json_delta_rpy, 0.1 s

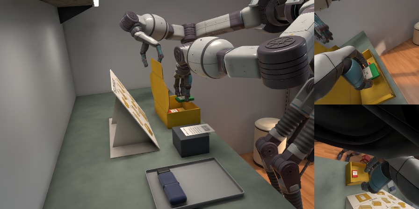R 730 -147 265, 8 20 -98, -93 37 0, 39, tips 21 28 153, 30 88 155, 6 88 154. L 587 24 122, 0 0 -100, -20 98 0, 49, tips 21 -23 153, 29 -91 154, 5 -92 154. Base. Camera 752 1184 489, -2 -95 -32, -100 5 -8

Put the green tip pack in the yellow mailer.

{"right": {"grip": 0.32}, "left": {"grip": 0.29}}
